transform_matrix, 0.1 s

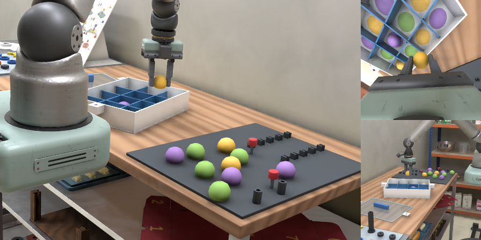R 537 259 113, 0 0 -100, 90 -44 0, 39. Base. Camera -456 -892 499, 65 69 -31, 74 -66 8
matrix: 0.440 0.898 -0.004 0.537 0.898 -0.440 -0.004 0.259 -0.006 -0.002 -1.000 0.113; gripper: 0.039
base: 0.000 0.000 0.000

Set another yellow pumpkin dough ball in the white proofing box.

matrix: 0.440 0.898 0.001 0.560 0.898 -0.440 -0.001 0.283 0.000 0.002 -1.000 0.099; gripper: 0.038
